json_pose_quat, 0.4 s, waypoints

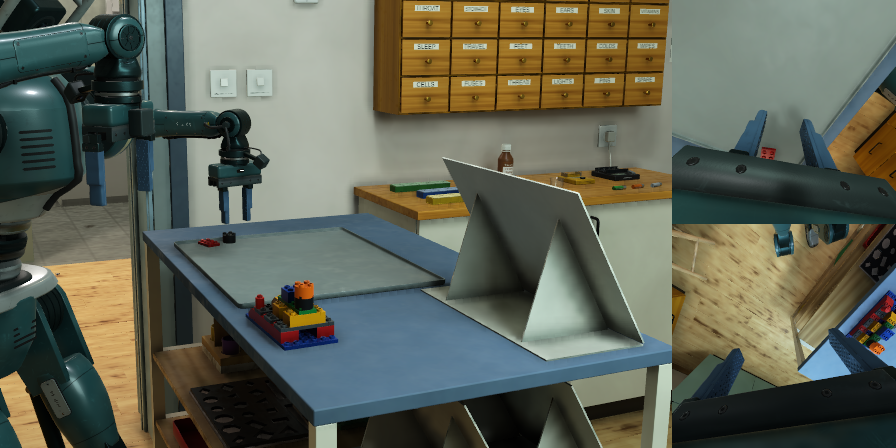R 368 -194 286, 0 0 -100, 0 100 0, 110. L 204 516 97, 0 0 -100, -56 -83 0, 44. Base. Camera 1049 -1260 503, -32 92 -21, 95 32 0
{"right": {"position": [0.368, -0.194, 0.286], "rotation": [0.000, 0.000, -1.000, -0.001], "gripper": 0.110}, "left": {"position": [0.204, 0.516, 0.097], "rotation": [0.000, 0.956, -0.294, 0.002], "gripper": 0.044}, "base": [0.000, 0.000, 0.000]}

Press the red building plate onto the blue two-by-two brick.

{"right": {"position": [0.369, -0.194, 0.286], "rotation": [0.000, 0.000, -1.000, 0.000]}, "left": {"position": [0.092, 0.602, 0.050], "rotation": [-0.004, 0.962, -0.273, 0.001]}}
